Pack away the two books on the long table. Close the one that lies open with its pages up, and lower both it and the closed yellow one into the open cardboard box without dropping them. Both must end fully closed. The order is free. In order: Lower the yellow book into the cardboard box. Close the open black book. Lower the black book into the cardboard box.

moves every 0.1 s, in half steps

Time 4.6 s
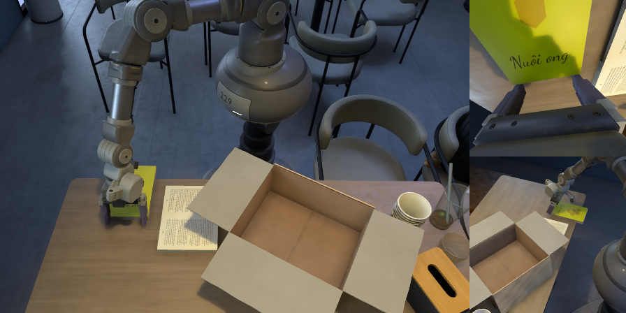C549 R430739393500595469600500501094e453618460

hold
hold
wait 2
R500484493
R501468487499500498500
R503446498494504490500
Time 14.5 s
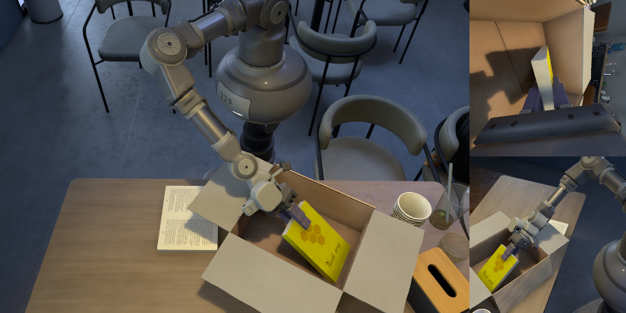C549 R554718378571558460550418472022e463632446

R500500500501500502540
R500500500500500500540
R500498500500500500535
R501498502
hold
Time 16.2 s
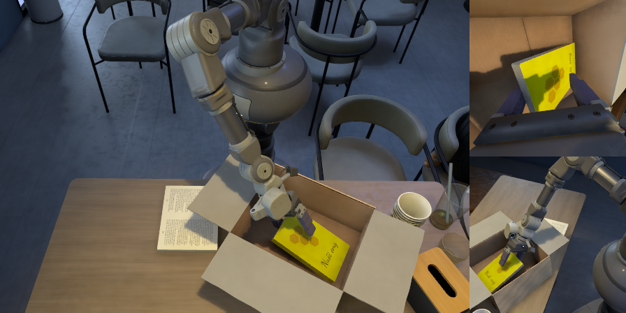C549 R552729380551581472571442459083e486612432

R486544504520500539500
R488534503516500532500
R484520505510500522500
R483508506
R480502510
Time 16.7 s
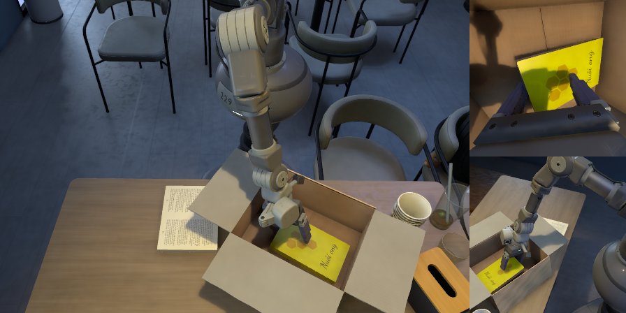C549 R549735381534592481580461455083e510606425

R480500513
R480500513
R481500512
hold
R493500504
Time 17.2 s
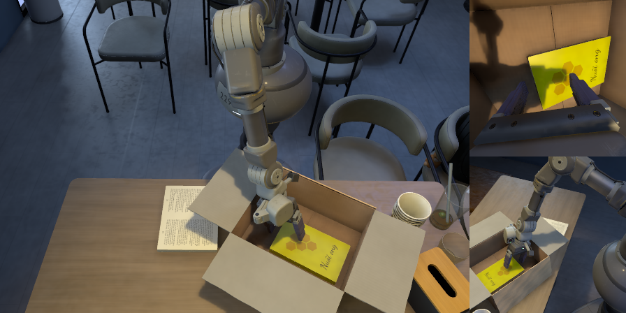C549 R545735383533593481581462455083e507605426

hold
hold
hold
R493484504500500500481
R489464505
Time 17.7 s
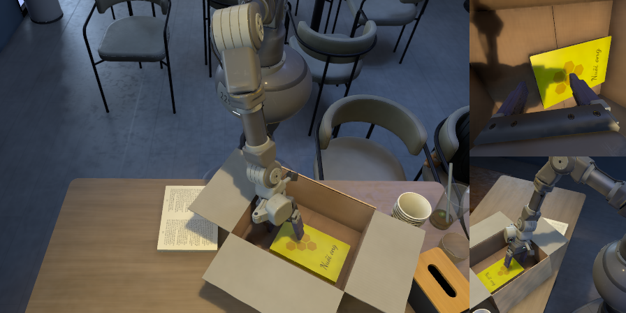C549 R544735383533593481581462455083e507605426

R491438497502502499500
R494418483502504499500e535428521
R486396459503510498500
R471382440505514497500
R445378429506518494500
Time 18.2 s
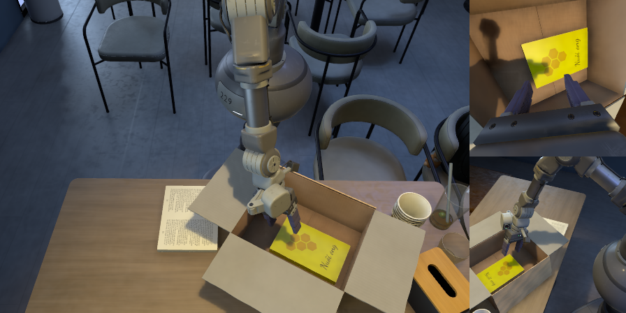C549 R541716377533592481577462449064e512591431

R422382426506522494500
R397396433506524494500
R380410439506526494500
R362432448507528493500
R350452456507528493500
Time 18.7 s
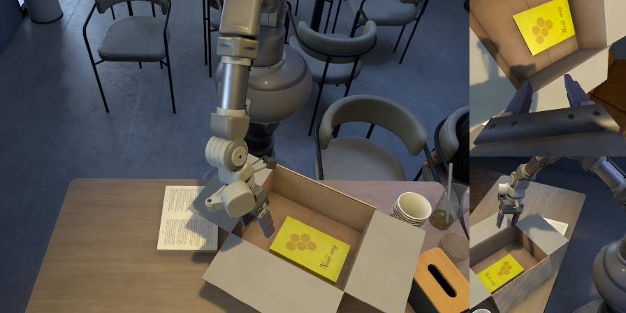C549 R519698365534592479566461435064e511584435

R342480466508532490500
R341504474508534490500
R347536484510540489500
R356564490510542489500
R375596497511546488500
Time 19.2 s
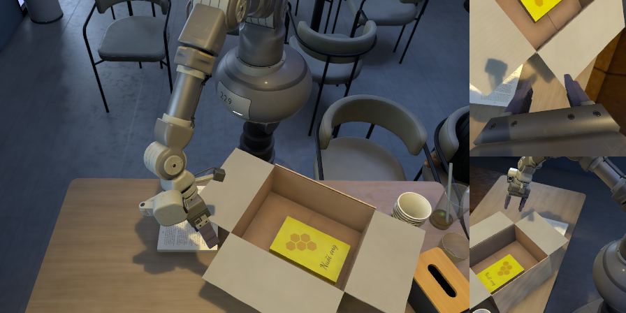C549 R489702360535591477544462419064e497594434

R395618499513550487500
R423634499513554487500
R451636498513556487500
R476620496511550488500
R494592494508540490500
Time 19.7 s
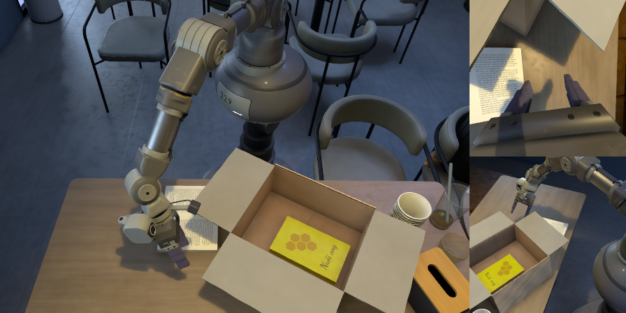C549 R476727360535590473509468406064e487616430

R501558494506526494500
hold
hold
hold
hold
R500516500
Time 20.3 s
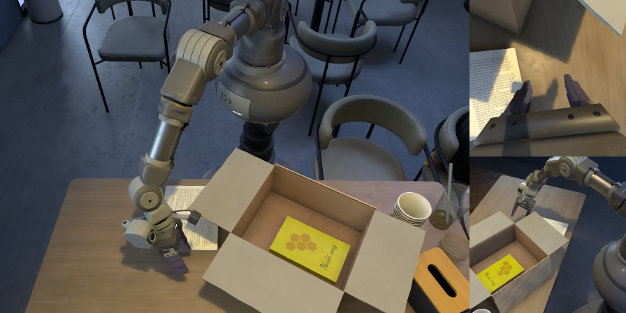C549 R476732359535589472501469405064e487622429

R500530500
R501534502
R502526506
R500512514
R500506526e498484504
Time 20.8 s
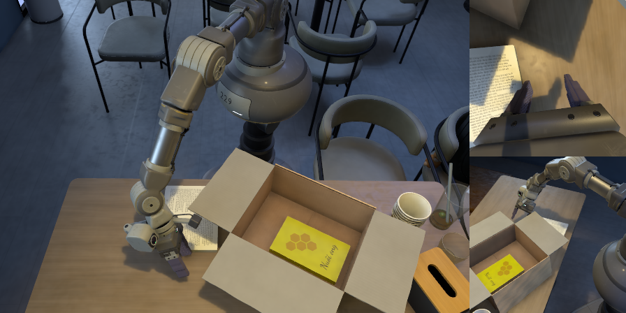C549 R476737360534589472501469405064e487626429

R500500548
R500498571
R498498594
R499498605
R499498598
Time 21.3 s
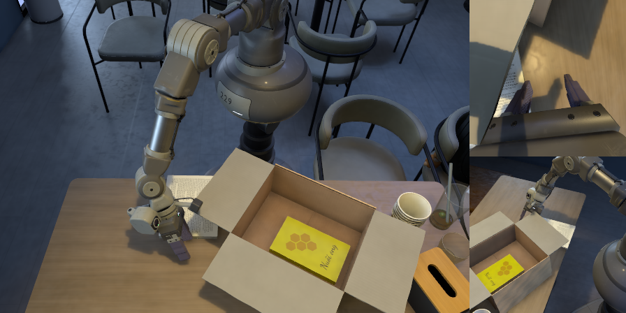C549 R476737373534589471501469405064e482616433

R501498583
R503498553
hold
hold
hold
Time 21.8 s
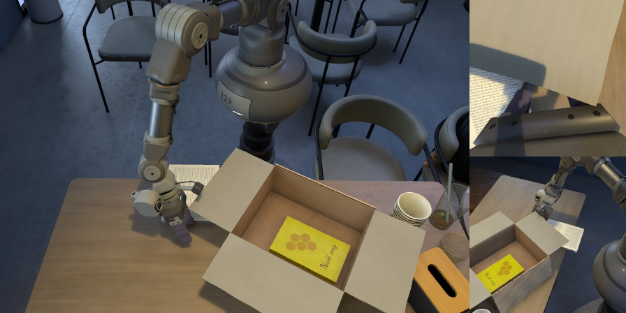C549 R476737384534589471501469405064e477611438

hold
R500482493500500500530
R497466488
R485452498498500501500
R470446519497500499500
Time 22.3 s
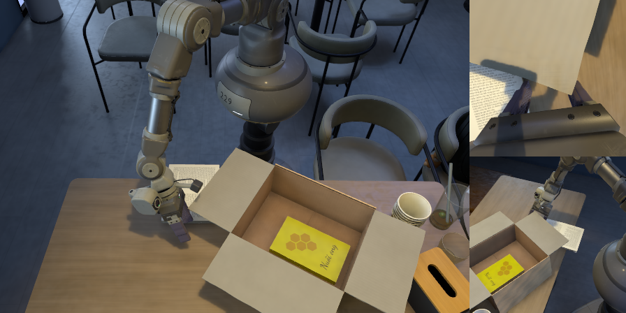C549 R475732383534589471501469405079e478608438

R454448558497500499500
R445450592496500500500
R448456619493500500500
R459464636491500501500e432440598
R473472643486500500500e424448615
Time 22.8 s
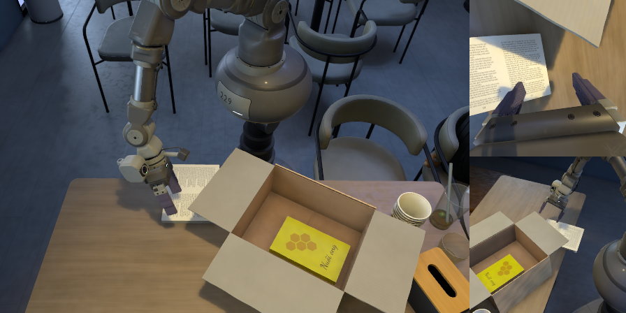C549 R465723403534588467501464407094e468597451

R488480648484500501500e415462638
R501490649479502501500e403482664
R513500651477502501500
R526510647472502501500
R536520641469502501500
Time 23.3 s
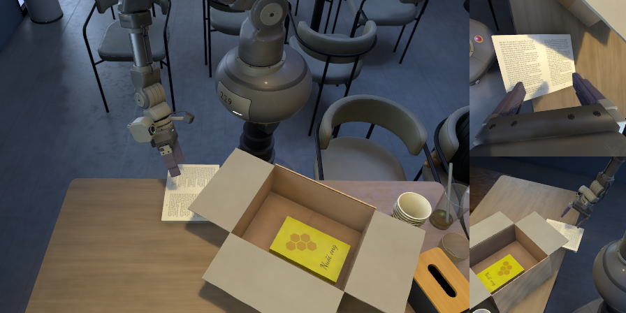C549 R466722429532583455500452412094e449594485

R542532628463502502500
R542540606459504503500
R535546573452504502500
R525546536448506505500
R516542499441506505500
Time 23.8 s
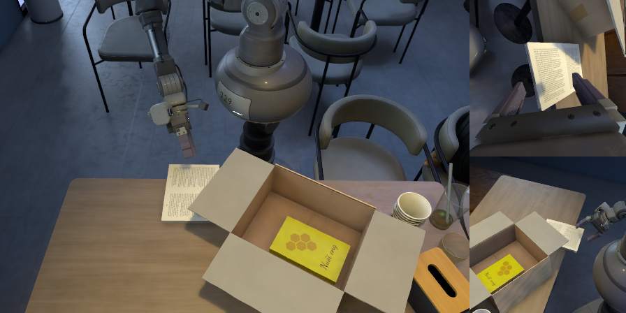C549 R474731449529565430500427432094e442626541

R510534472437508505500
R507520460435506506500
R506510458439506506500
R504502466451506505500
R504500476463504502500
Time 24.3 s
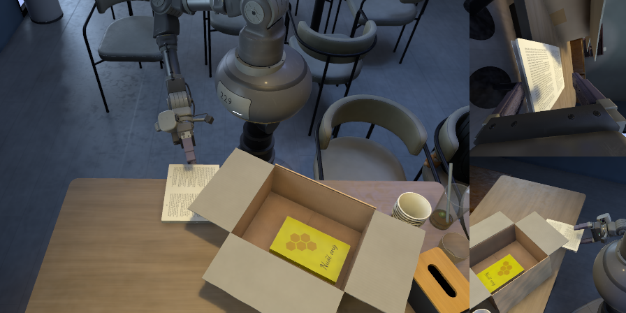C549 R475735442524533409501406466094e451655555

R503498486
hold
hold
R502500499
hold
hold
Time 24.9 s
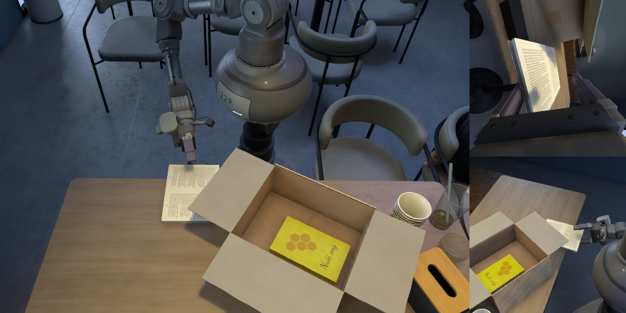C549 R475735441523527407501404472094e452660555

R500500500500500500460
R500500500500500500460
R500500500500500500460
R500500500500500500460
R500500500500500500460
R500498500500500500460
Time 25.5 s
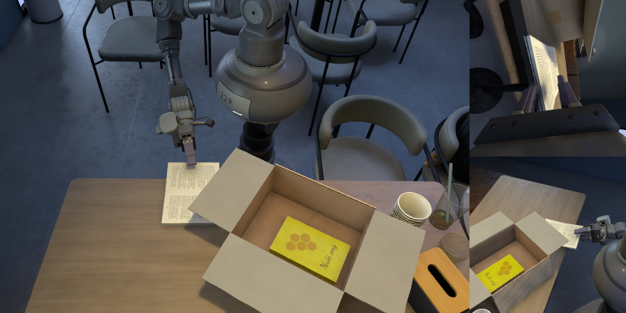C549 R475735441523527407501404472029e452660555

R500498500500500500471
hold
hold
hold
R493502500
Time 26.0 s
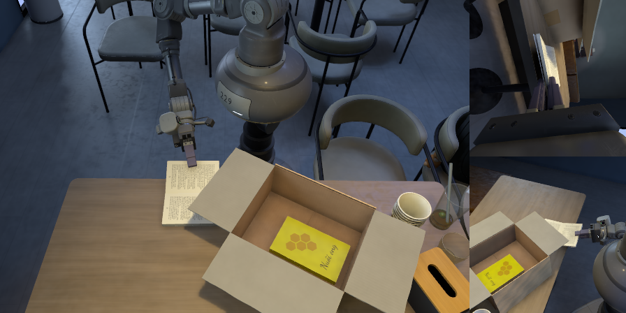C549 R475734441523526406500404473009e452660555

R477502498
R454502499
R432502498
R416502499
R408502497
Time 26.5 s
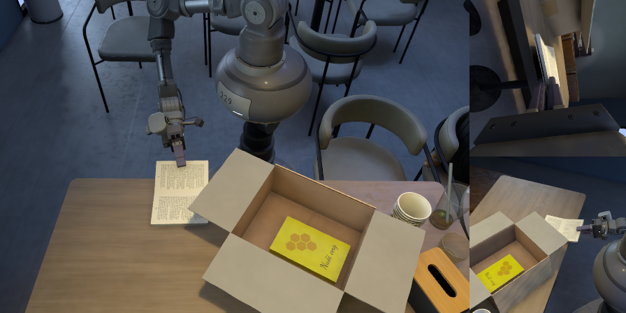C549 R465735440525525406500404474009e448655550

R404502498
R404502498
R408502497
R420502497504504502500
R440502498
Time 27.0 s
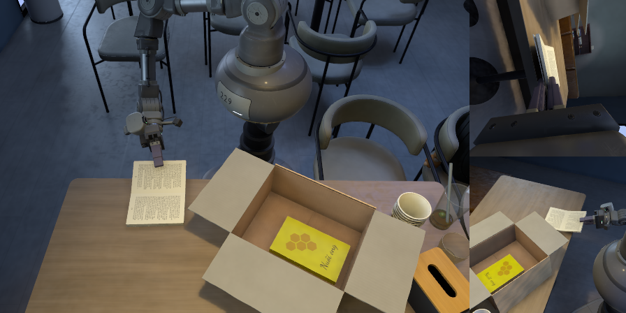C549 R447735440525525406500404474009e443650542

R464502499
R481502500
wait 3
R497502499502502503532
hold
hold
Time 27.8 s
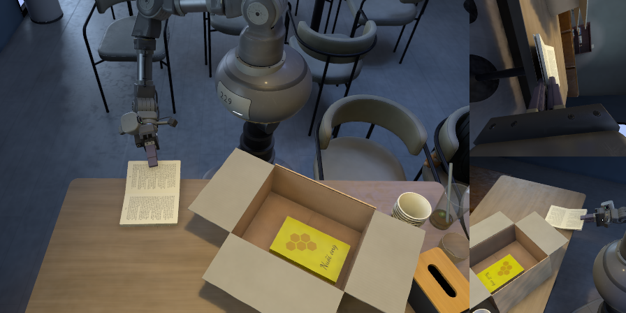C549 R444735440524526406500404474009e443649540

hold
hold
hold
R503496501
R508486497507500500500
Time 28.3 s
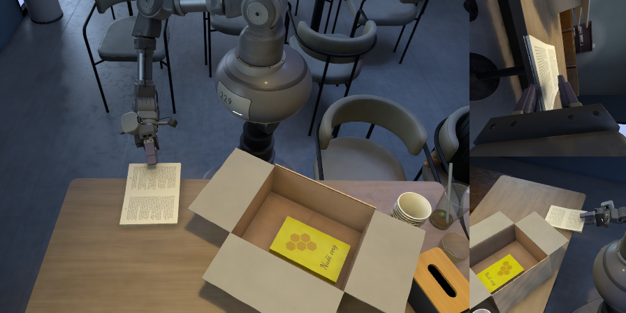C549 R444735440523527406501404473041e443649541

R513472491514498500500
R521458484522498500500
R526448478529496501500
R523450476536498501500
R516454473542498502500
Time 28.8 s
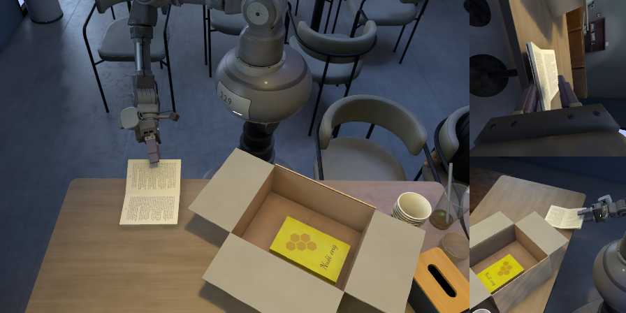C549 R447727437524541412501409459041e440635538

R509460473544500502500
R505464471547500503500
R504468466549500502500
R503472465550500504500
R503476460550500504500
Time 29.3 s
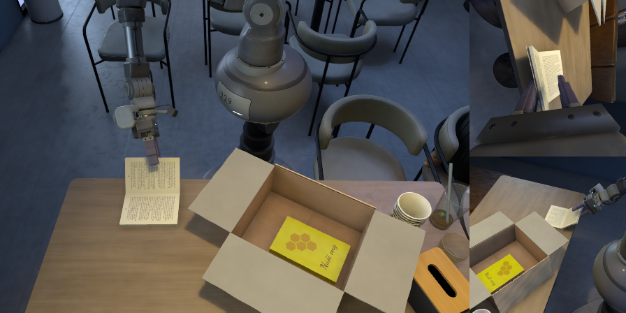C549 R449721431523567429502427432041e439611519

R504480457548500505500
R501482454548502505500
R500486452548502505500
R502490451548500505500
R501492450548500505500
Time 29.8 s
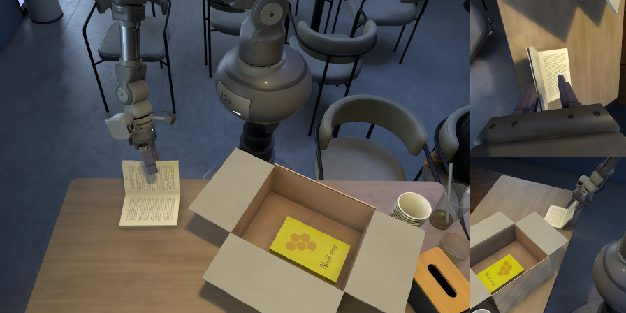C549 R449718424521585452503450413041e453590481

R502496451546500506500
R501500454544500505500
R501504464537500505500
R500502474528500503500
hold
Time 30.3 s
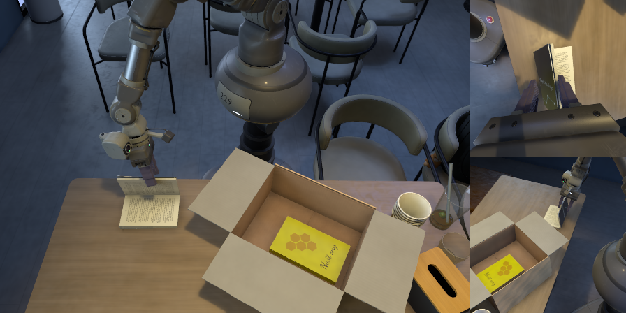C549 R449717415519596480504479402041e473588452

R500500496508500502500
hold
hold
R500500500
hold
R501500497
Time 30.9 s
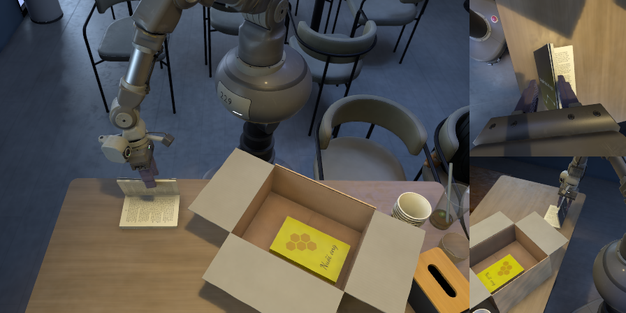C549 R449717414518597484504483402041e476589449

R500504488508500502500
R497512476517502501500
R496520460525502503500
R495526451534502504500
R494528447541502505500
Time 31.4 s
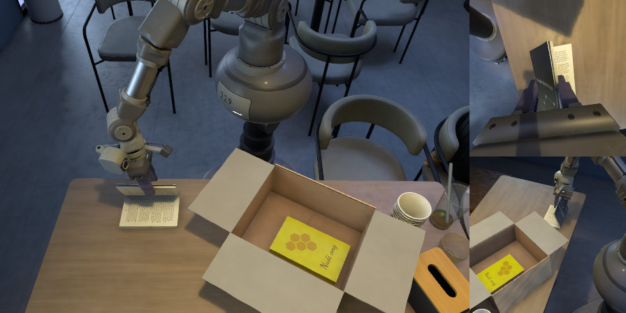C549 R449720409518598495503494400041e482596441

R497532447546500506500
R498536452549500506500
R500542455548500505500
R500544462542500506500
R500546467534500504500
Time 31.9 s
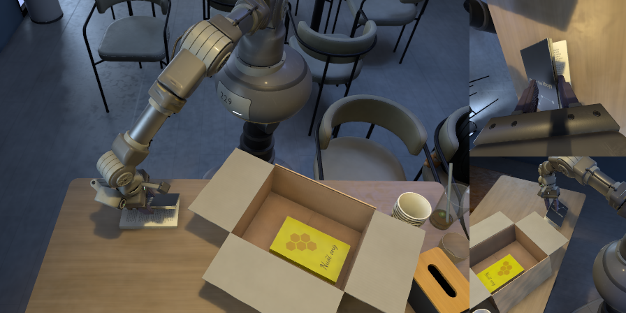C549 R448727399515595526502526403041e490620428

R502546473524498504500
R502542477515498502500
R501538480
R501530483
R500526486
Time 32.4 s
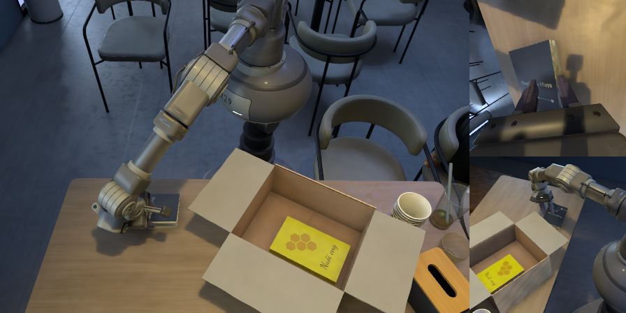C549 R448736394513592537503537407041e488640429

R499522487
hold
R499508498
R500502512
R501500523
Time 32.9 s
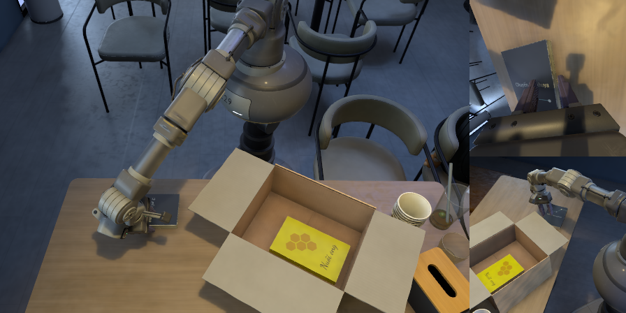C549 R448739393513592537503537407041e487645430

R500500545
R499498565
R499498584
R499498591
R500498593
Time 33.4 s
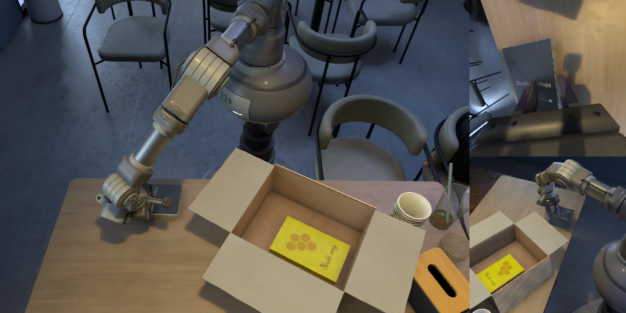C549 R448739405514592537502537407041e489632428

R499498591501500502500
R499498579e506456501
R499498562e507470500
R500498538
R500498519
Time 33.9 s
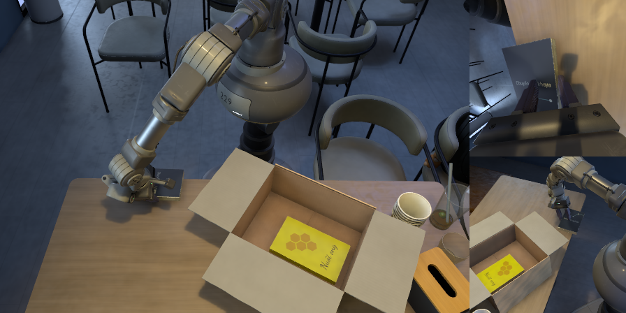C549 R448739420513592537502537407041e490623428

hold
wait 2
R499500503
hold
R501490497500500500540
R501476487500500500540
